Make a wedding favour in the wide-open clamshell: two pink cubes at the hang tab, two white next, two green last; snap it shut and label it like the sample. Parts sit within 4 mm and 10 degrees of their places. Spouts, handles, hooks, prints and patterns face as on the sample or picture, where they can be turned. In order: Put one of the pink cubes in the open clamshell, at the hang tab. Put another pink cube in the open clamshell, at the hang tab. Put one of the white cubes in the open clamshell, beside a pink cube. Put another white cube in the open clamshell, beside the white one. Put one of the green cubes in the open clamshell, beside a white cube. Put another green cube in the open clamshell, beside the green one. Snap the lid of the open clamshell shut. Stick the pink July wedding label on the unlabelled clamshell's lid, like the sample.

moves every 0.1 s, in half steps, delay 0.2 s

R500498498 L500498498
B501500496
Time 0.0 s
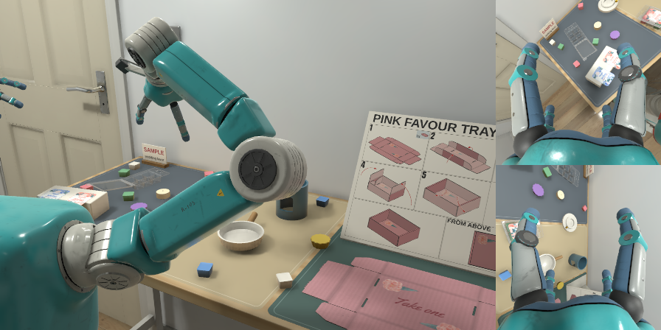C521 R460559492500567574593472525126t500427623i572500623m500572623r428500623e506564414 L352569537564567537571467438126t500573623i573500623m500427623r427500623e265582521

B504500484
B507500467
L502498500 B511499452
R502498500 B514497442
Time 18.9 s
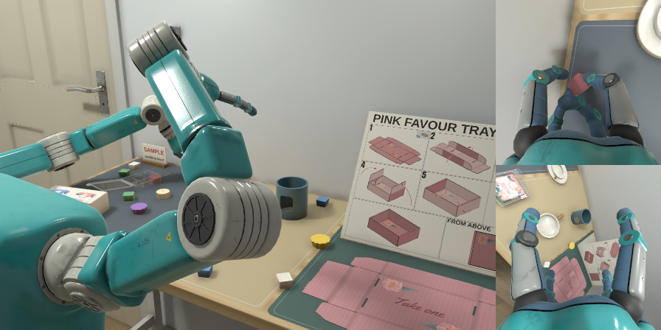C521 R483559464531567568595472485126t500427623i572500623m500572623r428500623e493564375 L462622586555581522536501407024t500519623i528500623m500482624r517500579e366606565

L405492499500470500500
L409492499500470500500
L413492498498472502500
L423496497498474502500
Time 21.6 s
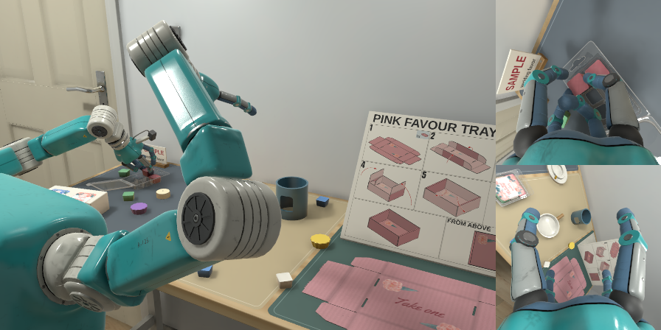C521 R483559464531567568595472485126t500427623i572500623m500572623r428500623e493564375 L423627585539581544574501432024t500519623i528500623m500482624r517500579e336613574

Lt500508499m500493499
Lt500501501m500496500
Lt500498502
hold
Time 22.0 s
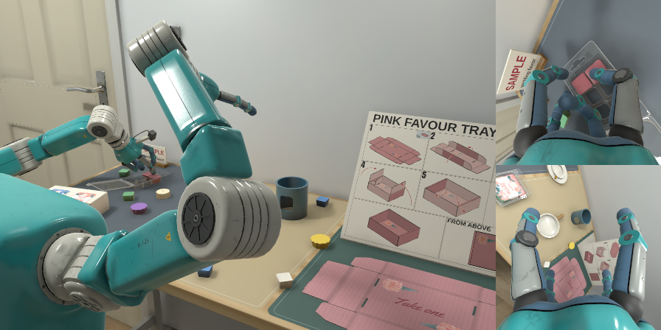C521 R483559464531567568595472485126t500427623i572500623m500572623r428500623e493564375 L423627586539581544574501432043t500531621i528500623m500474623r517500579e336613574

Lt500497500
hold
hold
L498476500500498498500
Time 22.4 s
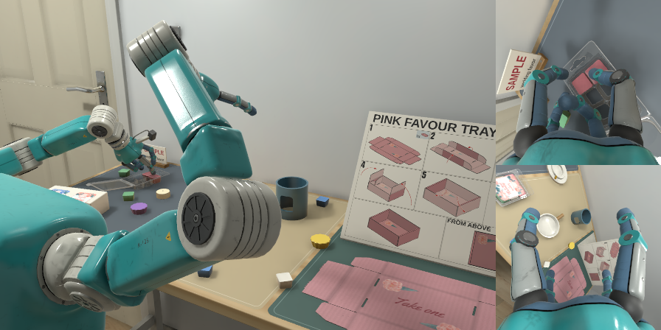C521 R483559464531567568595472485126t500427623i572500623m500572623r428500623e493564375 L423627586539581544574501432043t500529623i528500623m500472623r517500579e336613574

L497454506500494498500e510484501
L482446526500486500500
L468454547500480500500
L456470564500476500500
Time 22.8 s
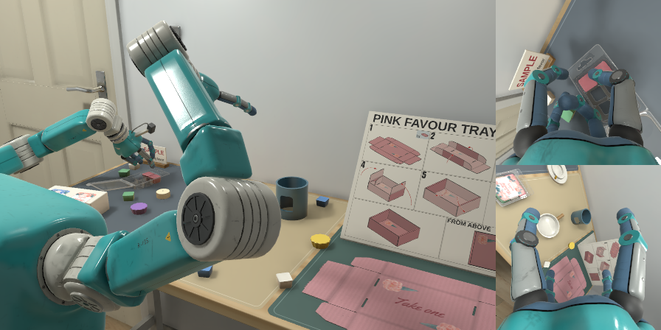C521 R483559464531567568595472485126t500427623i572500623m500572623r428500623e493564375 L422622587539581545576500435043t500528623i528500623m500472623r517500579e337611574

L452494569500476500500
L456506566500480500500
L463510556500482500500
L475514533500488500500
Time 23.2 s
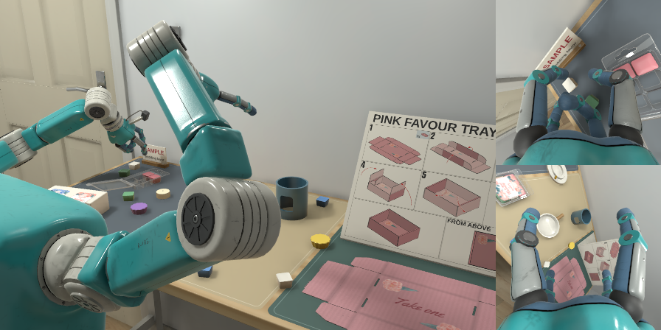C521 R483559464531567568595472485126t500427623i572500623m500572623r428500623e493564375 L412617601530581550586500449043t500528623i528500623m500472623r517500579e333607575

L487518515500494500500
L495512507
hold
hold
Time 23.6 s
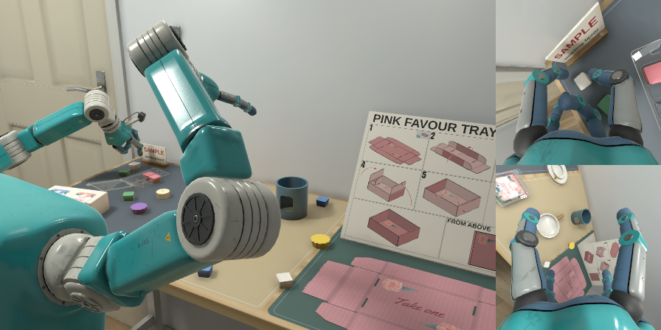C521 R483559464531567568595472485126t500427623i572500623m500572623r428500623e493564375 L408621607527581552589500455043t500528623i528500623m500472623r517500579e328608575

hold
L500498498
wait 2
L498510502
L497524506
L495532509502502500500
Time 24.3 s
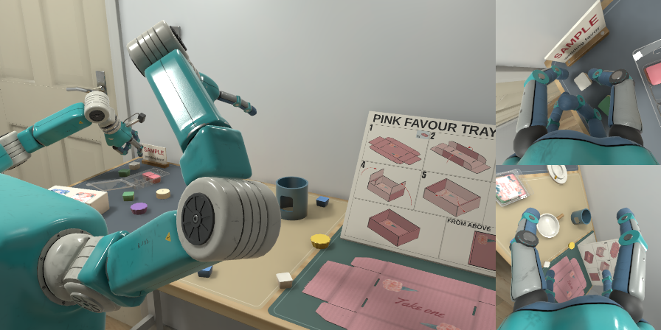C521 R483559464531567568595472485126t500427623i572500623m500572623r428500623e493564375 L408622608527581552589500455043t500528623i528500623m500472623r517500579e328608575

L497534506
L496528502
L498520500
hold
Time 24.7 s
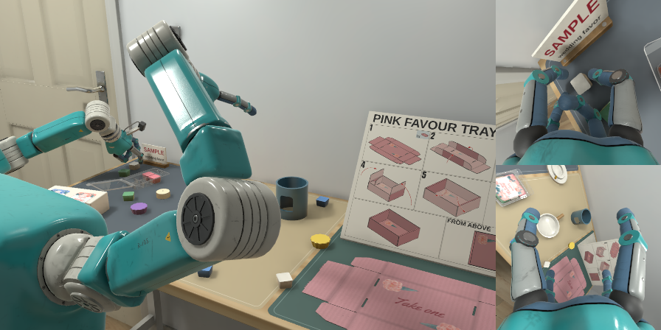C521 R483559464531567568595472485126t500427623i572500623m500572623r428500623e493564375 L407629609527581553589500454043t500528623i528500623m500472623r517500579e326612575

L500500498
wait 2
Lt500491500m500509500
Lt500489500m500508501
Lt500490500m500508500
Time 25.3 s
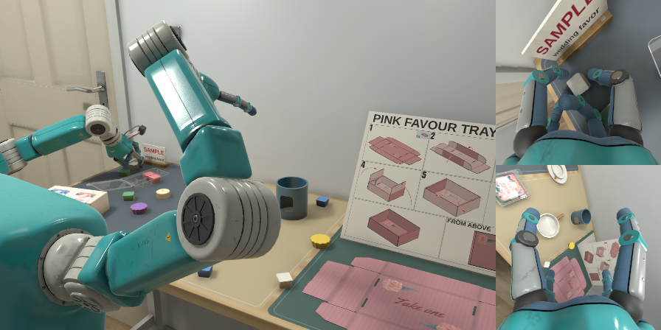C521 R483559464531567568595472485126t500427623i572500623m500572623r428500623e493564375 L407631609527581553589500454043t500528623i528500623m500472623r517500579e325613575

Lm500507500
hold
Lm500505499
Lt500498500m500507498
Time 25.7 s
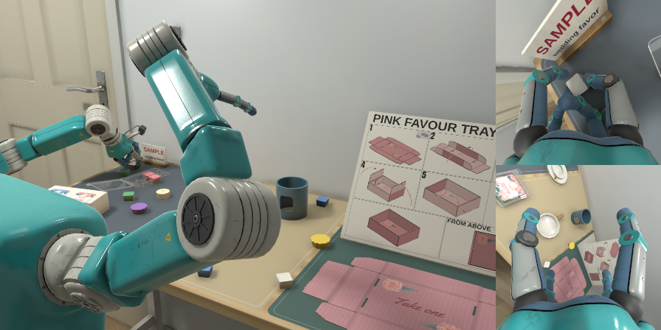C521 R483559464531567568595472485126t500427623i572500623m500572623r428500623e493564375 L407631609527581553589500454024t500518623i528500623m500480624r517500579e325613575

Lt500496500m500509497
Lt500495499m500510496
Lt500493497m500510495
Lt500492496
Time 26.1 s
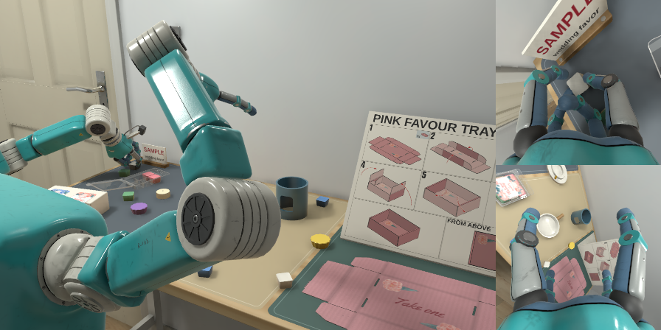C521 R483559464531567568595472485126t500427623i572500623m500572623r428500623e493564375 L407631609527581553589500454022t500518624i528500623m500483624r517500579e325613575

hold
L500494500
L500480498500504500500
L500464496500508500500
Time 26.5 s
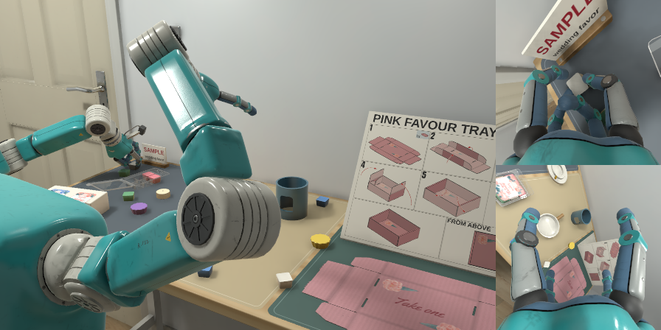C521 R483559464531567568595472485126t500427623i572500623m500572623r428500623e493564375 L407631609527581553589500454021t500517624i528500623m500483623r517500579e325613575

L500462496500518500500
L501470494500530500500
L501480490500536500500
L503480486500538500500e480506498
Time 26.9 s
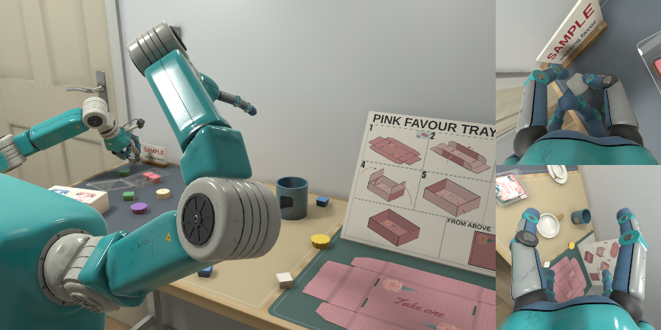C521 R483559464531567568595472485126t500427623i572500623m500572623r428500623e493564375 L407625609532581550584500446021t500517624i528500623m500483623r517500579e325611575

L504482482500538500500
L504484482500538500500
L504488482498536500500
L506490479498536500500
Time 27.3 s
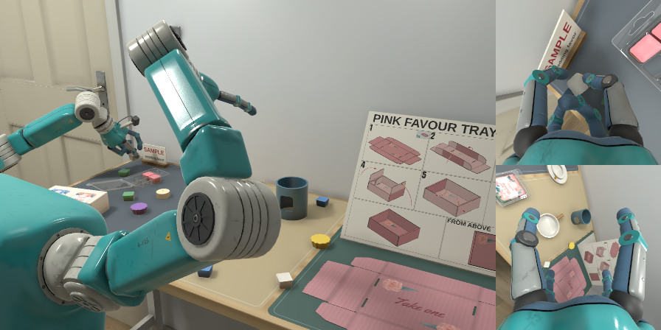C521 R483559464531567568595472485126t500427623i572500623m500572623r428500623e493564375 L409622605545581539565500424021t500517624i528500623m500483623r517500579e321610575

L506490479500538500500
L506492479500538500500
L506494479500536500500
L508494477500536498500
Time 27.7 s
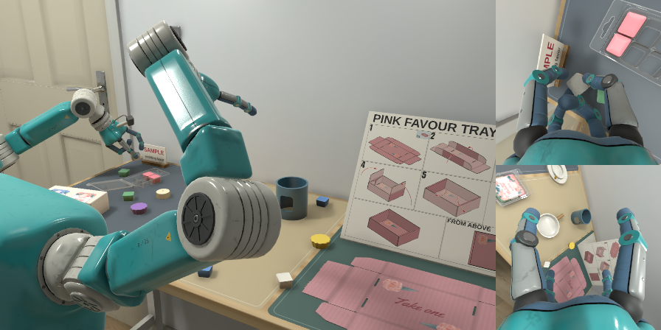C521 R483559464531567568595472485126t500427623i572500623m500572623r428500623e493564375 L410620601553581525542500409021t500517624i528500623m500483623r517500579e319610574

L506494477500538498500
L506494479500538500500
L506494479500536502500
L508494479500536500500
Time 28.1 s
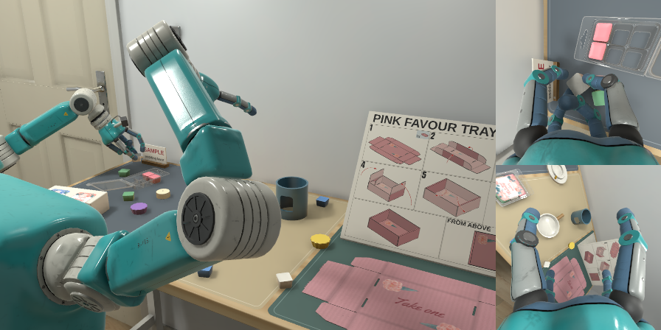C521 R483559464531567568595472485126t500427623i572500623m500572623r428500623e493564375 L412620596559580509515500401021t500517624i528500623m500483623r517500579e319611574

L508494479500538500500
L508494479500538500500
L508494479500536500500
L508496479500536500500
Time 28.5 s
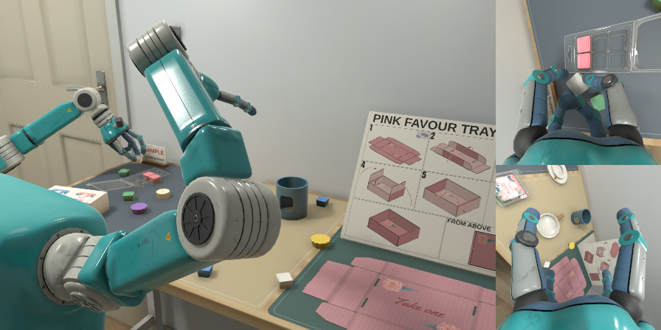C521 R483559464531567568595472485126t500427623i572500623m500572623r428500623e493564375 L414619592559581493487500401021t500517624i528500623m500483623r517500579e323612575

L506496479500536500500
L508498477500538500500
L508498479500538500500
L508500479500536500500
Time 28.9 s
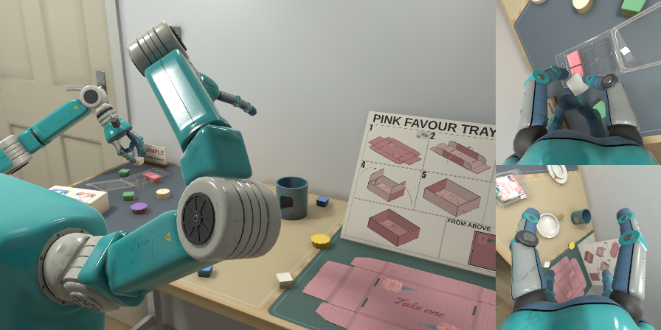C521 R483559464531567568595472485126t500427623i572500623m500572623r428500623e493564375 L416619587555581477460500408021t500517624i528500623m500483623r517500579e328612575

L506502483500530500500
L505506487500526502500
L501512492500520502500
L499514494500512500500
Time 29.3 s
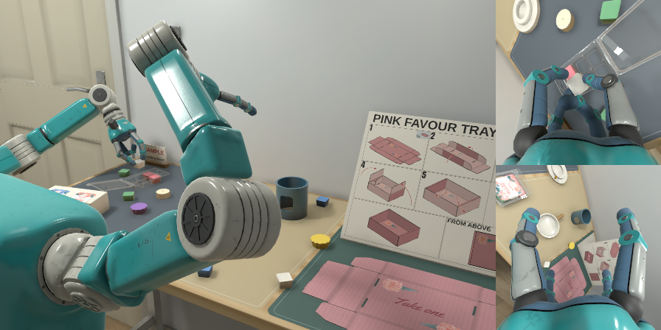C521 R483559464531567568595472485126t500427623i572500623m500572623r428500623e493564375 L417620583547581464439500421021t500517624i528500623m500483623r517500579e334611575

hold
L500500498
hold
hold
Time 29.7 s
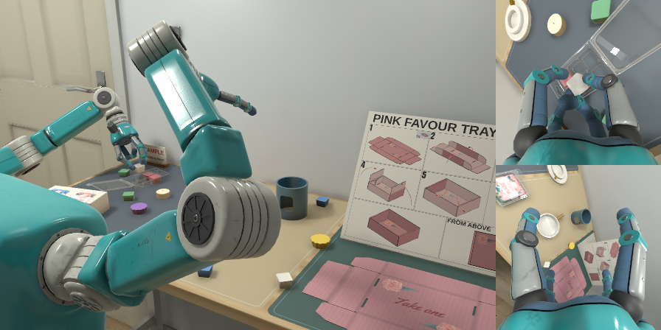C521 R483559464531567568595472485126t500427623i572500623m500572623r428500623e493564375 L417622582544581460433500426021t500517624i528500623m500483623r517500579e337612574

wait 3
L498504500500502500500
L498510500500504500500
L500514500500506500500
L500514500
L498516500500502500500
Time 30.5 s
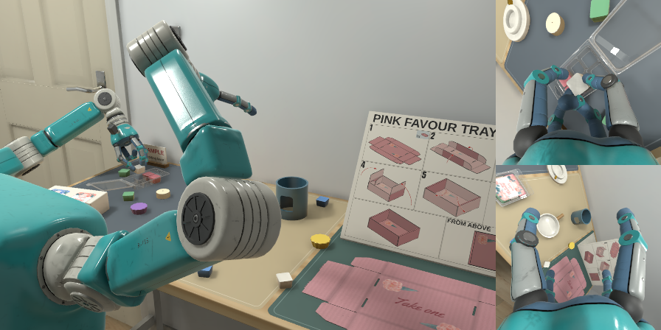C521 R483559464531567568595472485126t500427623i572500623m500572623r428500623e493564375 L417624582543581460432500427021t500517624i528500623m500483623r517500579e337613574

L498514500
hold
hold
hold
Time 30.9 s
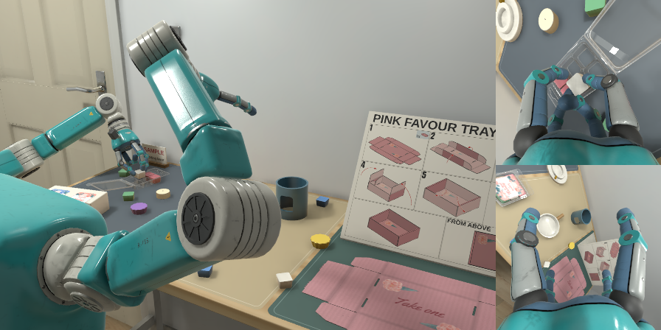C521 R483559464531567568595472485126t500427623i572500623m500572623r428500623e493564375 L417627582542581459430500428021t500517624i528500623m500483623r517500579e337615574

Lt500513499m500493499
Lt500509497
Lt500510497m500493499
Lt500509499m500490501
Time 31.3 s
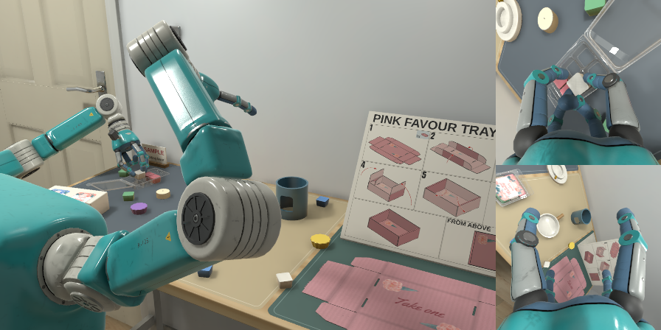C521 R483559464531567568595472485126t500427623i572500623m500572623r428500623e493564375 L417628582542581459430500428027t500522623i528500623m500482622r517500579e337615574

Lt500504501m500494501
Lt500500502
hold
hold
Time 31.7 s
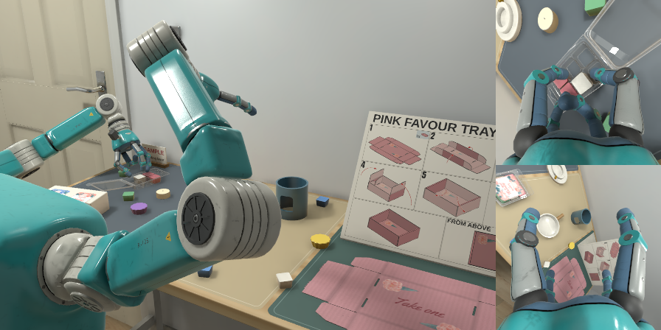C521 R483559464531567568595472485126t500427623i572500623m500572623r428500623e493564375 L417628582542581459430500428046t500531622i528500623m500472623r517500579e337615574

hold
hold
R509516491498498502500t500508500i492500500m500492500r508500500 L498480498500496500500
R521538484498496504500t500512500i488500500m500488500r512500500 L498462498500490500500
R534560477495492507500t500511500i489500500m500489500r511500500 L494454499502478500500
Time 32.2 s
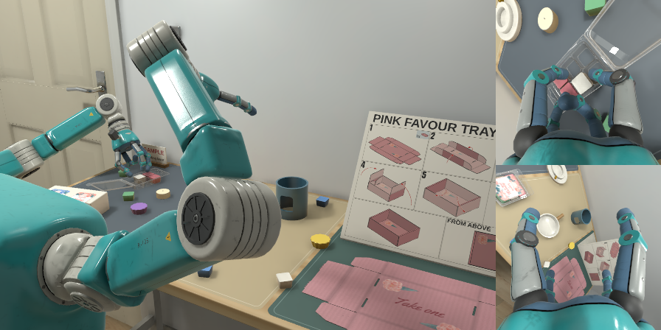C521 R483560464531567568595472485126t500428623i572500623m500572623r428500623e493564375 L417627582542581459431500428044t500529623i528500623m500472623r517500579e337615574

R542572472493490509500t500509499i490500499m500490499r510500499 L486456501502468500500
R543580470491488511500t500506500i490500500m500490500r510500500 L476460506500464500500
R545582468489486513500t500505500i489500500m500489500r511500500e548626536 L471464509500464500500
R547584467489486513500t500505500i488500500m500488500r512500500e520616504 L463470512500462500500
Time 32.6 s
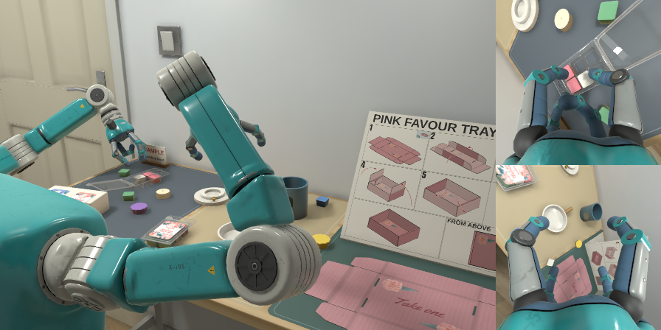C521 R491573459522571567597477492103t500442623i558500623m500558623r442500623e506582380 L415618583549581468445500417044t500529623i528500623m500472623r517500579e333611575

R545582468489486513500t500506500i489500500m500489500r511500500e496600474 L461476512500462500500
R545582468489486511500t500508500i489500500m500489500r511500500e482586463 L459478512500464502500
R545582468489488511500t500508500i488500500m500488500r512500500e471572452 L457480514500464500500e453492496
R545584468489488513500t500509500i488500500m500488500r512500500e463556445 L457484514500462500500e451496495
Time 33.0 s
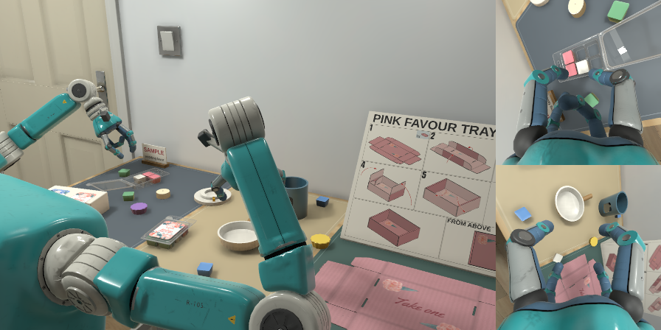C521 R501592453508578562599486505084t500448623i545500623m500545623r455500623e512608382 L408613586556581483470500404044t500529623i528500623m500472623r517500579e322609575

R543578470491486511500t500508500i488500500m500488500r512500500e460536441 L457484514500462500500e453490492
R538570472491488509500t500511500i494500500m500494500r506500500e463520447 L459480514500464502500
R530560479493490509500t500512500i495500500m500495500r505500500e470508459 L459482514500464502500
R519548486495494507500t500512500e477508470 L461484514502464500500
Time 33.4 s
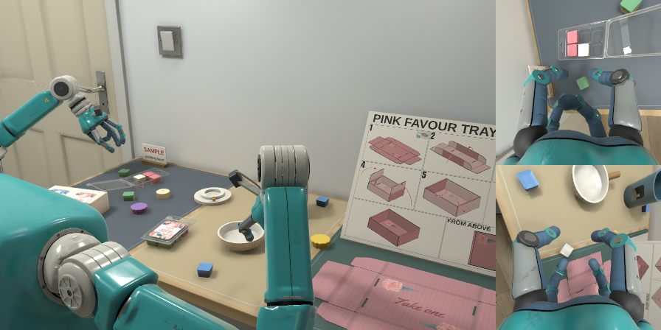C521 R510610446495582557599495515060t500458623i532500624m500532624r468500624e505621371 L399609589558581499498500400044t500529623i528500623m500472623r517500579e312607573

R509536491t500506498i487500496m500487496r513500496 L465486511502468500500
R504518498498498500500t500503500i499500500m500499500r501500500 L471486509500474500500
R500504500t500502500i501500500m500501500r499500500 L478490506500482500500
L488494503500490500500
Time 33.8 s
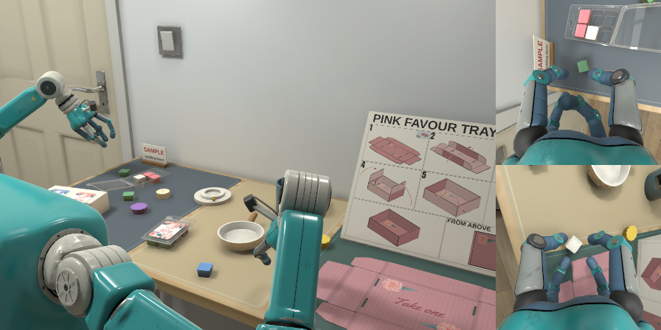C521 R514620444490584554598500519041t500471623i525500622m500525622r475500622e500623364 L391606592556582514523501403044t500529623i528500623m500472623r517500579e303603571

Rt500501500
hold
hold
hold
hold
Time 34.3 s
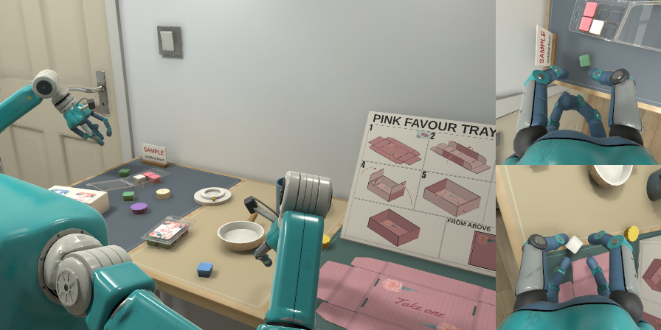C521 R514621444489584553598500520043t500472623i528500623m500528623r472500623e500623365 L389606593555582517529500404044t500529623i528500623m500472623r517500579e301602570

R498494498
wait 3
Rr507500501
Rr513500496
Rr515500494
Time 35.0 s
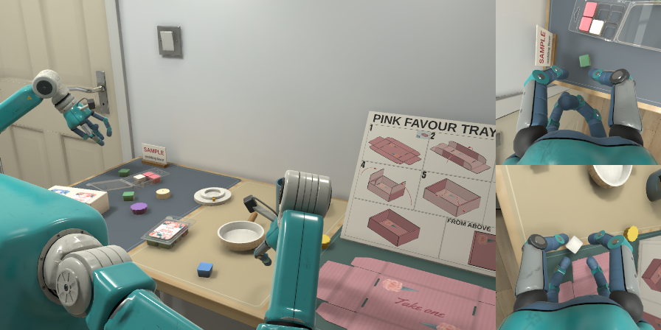C521 R514620444489584553598500520043t500472623i528500623m500528623r472500623e500623365 L389606593555582517529500404044t500529623i528500623m500472623r517500579e301602570

Rr515500493
Rr514500492
Rr513500491
Rr513500491
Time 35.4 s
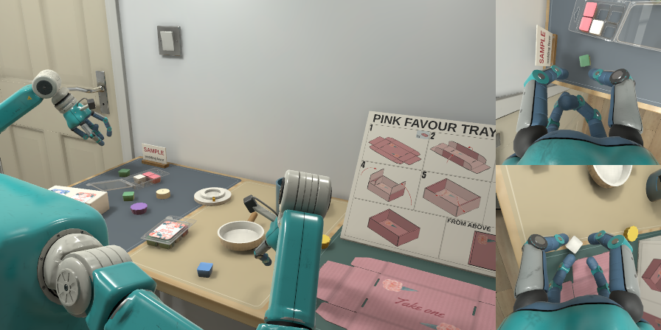C521 R514620444489584553598500520043t500472623i528500623m500528623r486500618e500623365 L389606593555582517529500404044t500529623i528500623m500472623r517500579e301602570

Rr512500490
Rr511500489
Rr510500489
Rr509500488
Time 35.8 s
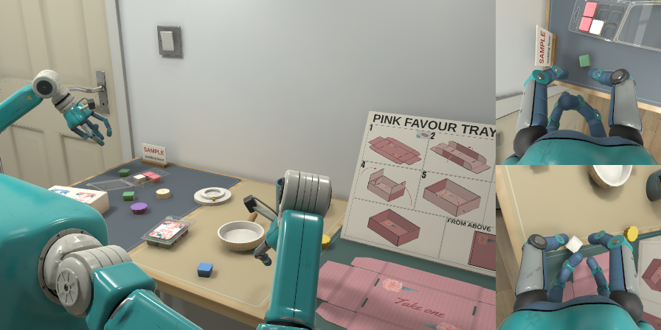C521 R514620444489584553598500520043t500472623i528500623m500528623r501500608e500623365 L389606593555582517529500404044t500529623i528500623m500472623r517500579e301602570

Rr508500488
R500500500r507500487
R502512504r506500488
R505526508500502500500r503500490
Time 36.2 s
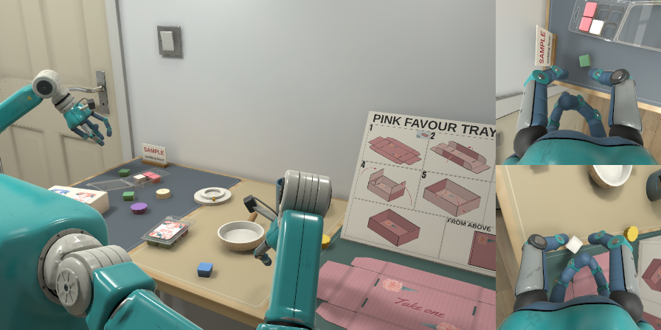C521 R514620444489584553598500520043t500472623i528500623m500528623r512500595e500623365 L389606593555582517529500404044t500529623i528500623m500472623r517500579e301602570

R505536508r501500492
R503540508
R502534504r500500497
R500522500
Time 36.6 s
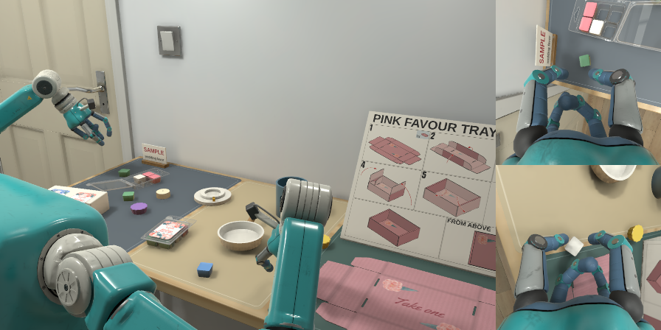C521 R515625445490584553598500519043t500472623i528500623m500528623r517500582e499626364 L389606593555582517529500404044t500529623i528500623m500472623r517500579e301602570

R500510498
hold
hold
hold
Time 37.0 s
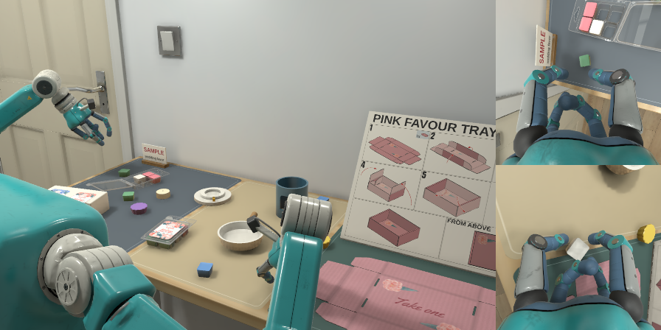C521 R515631446490584553598500519043t500472623i528500623m500528623r517500579e497629364 L389606593555582517529500404044t500529623i528500623m500472623r517500579e301602570

Rt500511500m500492501
hold
Rm500492500
Rm500493499
hold
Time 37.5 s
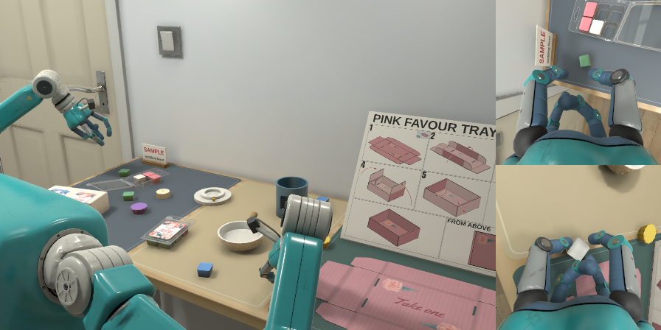C521 R515631446490584553598500519028t500481623i528500623m500522624r517500579e497629364 L389606593555582517529500404044t500529623i528500623m500472623r517500579e301602570

Rt500501500m500495499
Rt500502500m500493499
Rt500504500m500491498
Rt500505499m500490497
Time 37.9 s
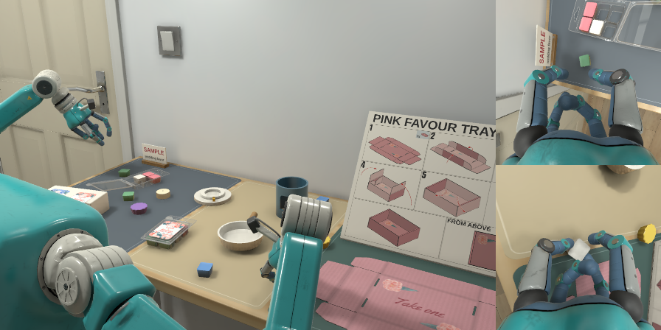C521 R515631446490584553598500519023t500482623i528500623m500519624r517500579e497629364 L389606593555582517529500404044t500529623i528500623m500472623r517500579e301602570

Rt500507498m500490496
Rt500508496m500490495
hold
R498494500
R498472500504498502500
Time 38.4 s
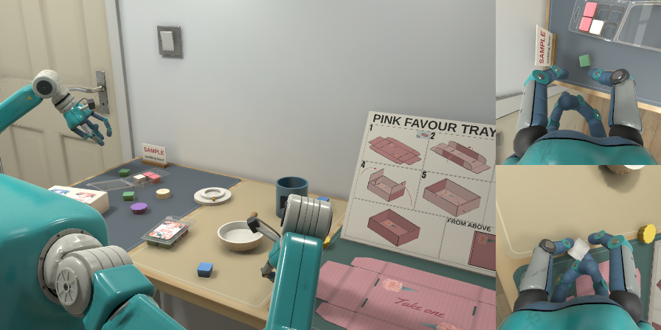C521 R515631446490584553598500519021t500482624i528500623m500517624r517500579e497629364 L389606593555582517529500404044t500529623i528500623m500472623r517500579e301602570

R498446502506494501500
R490426517510488501500
R475422536512482503500
R457446560512480503500
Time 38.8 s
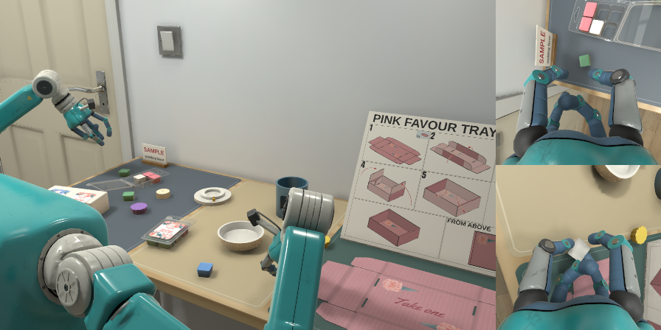C521 R515626446488583555598500521021t500483624i528500623m500517624r517500579e499627365 L389606593555582517529500404044t500529623i528500623m500472623r517500579e301602570

R445476580510480503500
R438490588508480503500e525450528
R438496590508480503500
R436498588506480501500 L498496498
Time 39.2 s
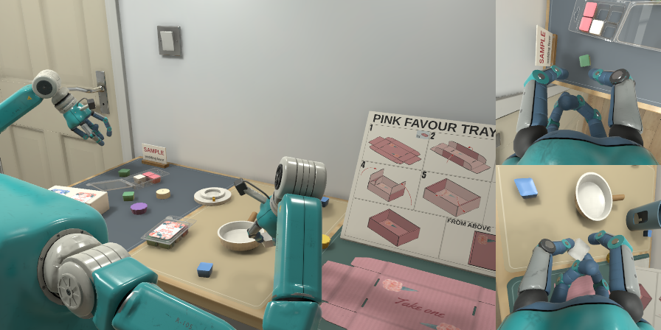C521 R506615459478578559594500534021t500483624i528500623m500517624r517500579e506618371 L389606593555582517529500404044t500529623i528500623m500472623r517500579e301602570

R438498586504482502500e514392537
R452498567504488502500e501392528
R470498543504492500500e502440524
R479498532502494500500e515492533
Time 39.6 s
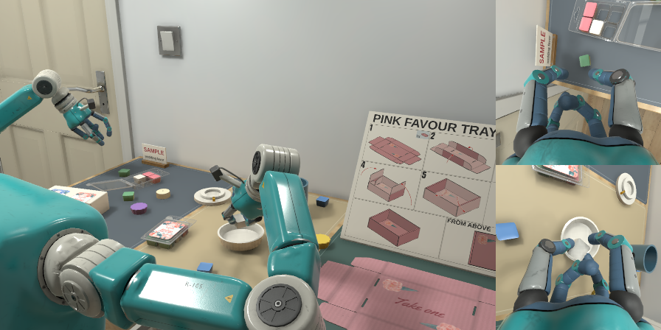C521 R492614478468575558588501548021t500483624i528500623m500517624r517500579e510599379 L389605593555582517529500404044t500529623i528500623m500472623r517500579e301602570

R479496534502494502500e524522546
R475498536500494502500e530540557
R465498552500492500500e536556581
R449496573502490498500e535552615
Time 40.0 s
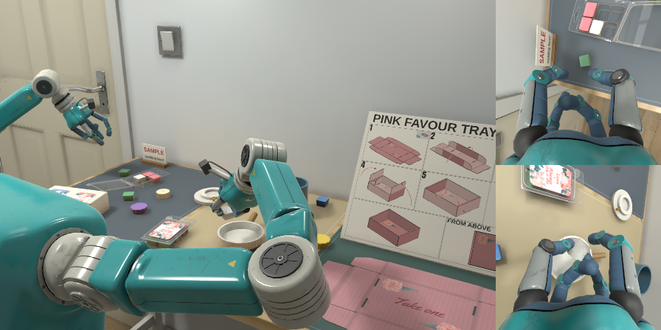C521 R486614486465574557585500552021t500483624i528500623m500517624r517500579e512594386 L389606593555582517529500404044t500529623i528500623m500472623r517500579e301602570

R438496588500488498500e527538632
R434494591500486498500
R436496588498488498500
R436496588498490498500
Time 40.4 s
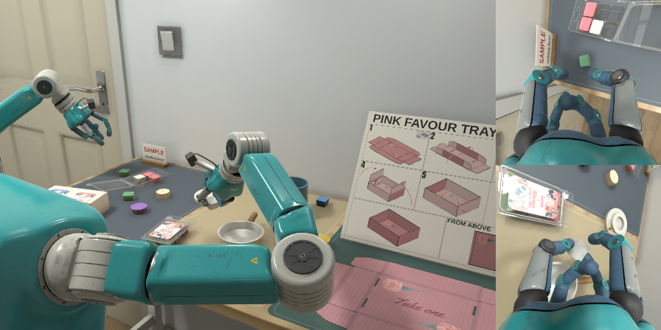C521 R476614501461575554581500558021t500483624i528500623m500517624r517500579e519604410 L389605593555582517529500404044t500529623i528500623m500472623r517500579e301602570

R436496588498490498500
R438496586498490498500
R436496588498492496500
R436496588498492496500
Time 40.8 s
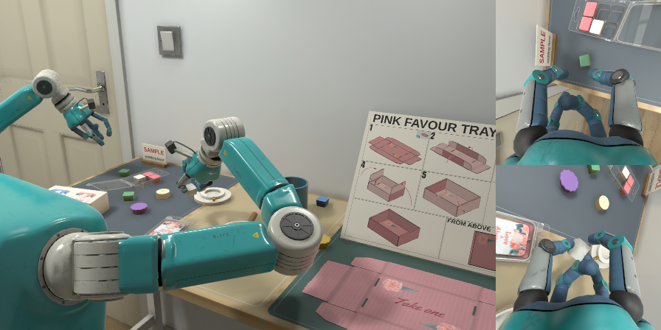C521 R462614520457576549576501565021t500483624i528500623m500517624r517500579e516606438 L389606593555582517529500404044t500529623i528500623m500472623r517500579e301602570

R436496588498494496500
R438496588498494496500
R436496588498494496500
R436496588498496496500
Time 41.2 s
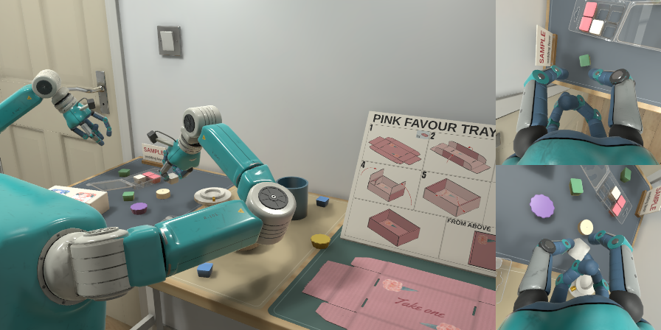C521 R448614539456579544572501570021t500483624i528500623m500517624r517500579e506603461 L389605593555582517529500404044t500529623i528500623m500472623r517500579e301602570

R438496588497498494500
R438498588497498494500
R443504578498498496500
R454514565498500496500
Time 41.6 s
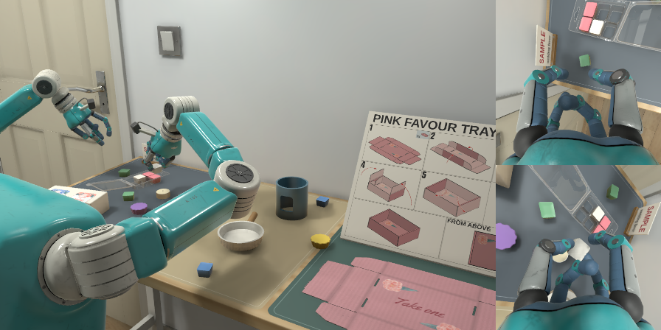C521 R434614559458581540569500572021t500483624i528500623m500517624r517500579e489598479 L389605593555582517529500404044t500529623i528500623m500472623r517500579e301602570

R470524543
R484532520500500498500
R498524504
hold
